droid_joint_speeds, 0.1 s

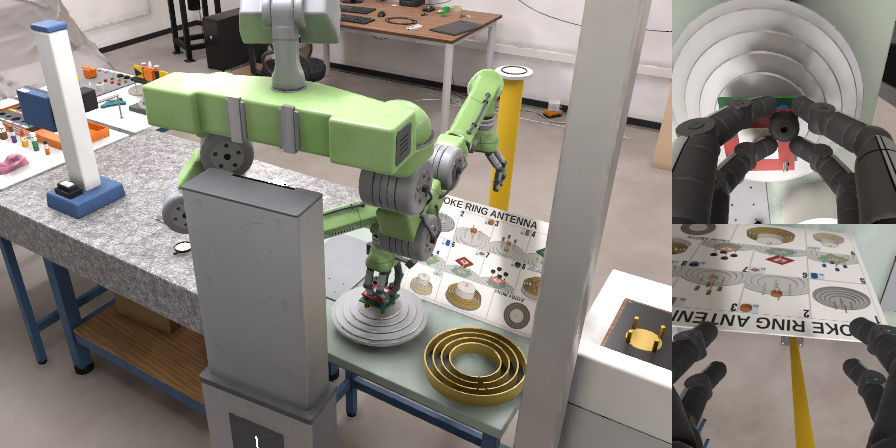R joints 2 25 87 1 118 150 27, 590 -215 345, 0 0 -100, 0 100 0, 100, tips 18 -58 146, 18 58 147, -18 58 147, -18 -58 147. L joints -53 -38 86 55 46 -129 89, 294 -84 127, 0 0 -100, -99 17 0, 10, tips 19 13 147, 18 -13 146, -18 -12 147, -18 13 146. Torso joints 840. Base. Camera -971 -641 1139, 76 41 -50, 47 -88 -2

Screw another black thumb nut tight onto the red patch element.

[0.00, -0.02, 0.00, 0.02, 0.01, -0.01, 0.00, 0.20, 0.000, 0.000, 0.000, 0.000, 0.000, 0.000, 0.000, 0.000, 0.000, 0.000, 0.000, 0.000, 0.00, 0.00, -0.01, -0.01, -0.02, 0.03, 2.14, 0.92, 0.000, 0.000, 0.000, 0.000, 0.000, 0.000, 0.000, 0.000, 0.000, 0.000, 0.000, 0.000, 0.005, 0.000, 0.000, 0.00]
